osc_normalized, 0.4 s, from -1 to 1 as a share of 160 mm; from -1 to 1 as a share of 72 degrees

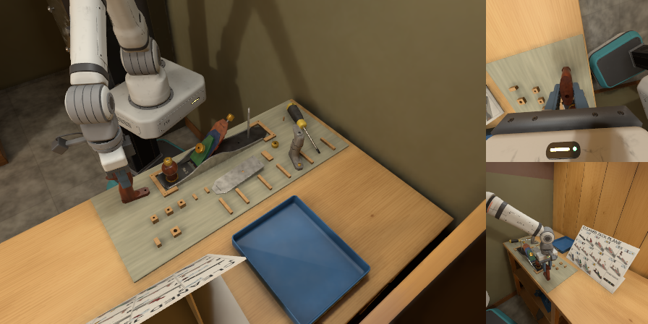R 390 -369 907, 0 1 -100, -88 47 0, 24. Camera 893 -594 1510, -38 54 -75, 81 58 1

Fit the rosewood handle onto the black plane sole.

[0.034, 0.052, 0.217, -0.004, 0.002, -0.136, 0.68]
